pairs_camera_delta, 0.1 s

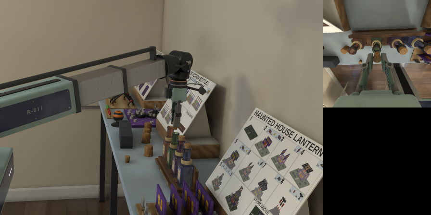R 52 52 1509, -6 97 25, 21 25 -94, 21. Base. Camera 1429, 5 -97 -25

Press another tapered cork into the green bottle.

position x=+4 y=+3 z=+3 rotation rx=+0.1 ry=+0.0 rz=-0.2 grip=-11 | base forward=+0 left=+0 turn_left=+0.0
